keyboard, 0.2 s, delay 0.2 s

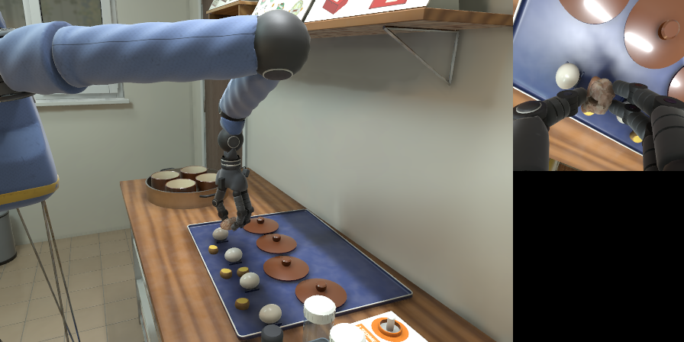R -71 505 1107, 1 100 1, 77 0 -63, 31, tips 0 -26 177, 15 28 178, -15 25 177. Base. Camera 599, 0 29 96, 100 -2 0

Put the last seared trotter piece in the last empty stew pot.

> a16 r5 w30 i1 e8 x15
